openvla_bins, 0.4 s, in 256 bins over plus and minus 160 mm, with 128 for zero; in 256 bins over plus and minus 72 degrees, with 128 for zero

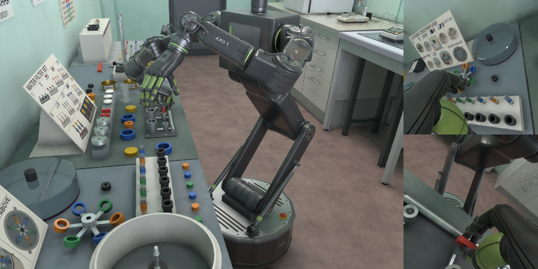R -165 -112 1432, 0 87 49, 98 -10 18, 7, tips 16 36 124, 23 58 126, 6 58 125, -10 43 56, -22 42 51. L -123 -113 985, 0 88 47, 76 -30 57, 96, tips 15 12 123, 21 -106 124, 4 -106 125, -13 -107 122, -28 -104 102. Base. Camera 1409, 1 -88 -47

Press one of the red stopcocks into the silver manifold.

128 128 128 128 128 128 45 127 114 132 129 138 130 128 137 130 128 128 128 128 128 128 128 128 128 128 128 128 255 128 128 128 128 128 128 128 128 128 128 128 128 128 128 128 128 128 128
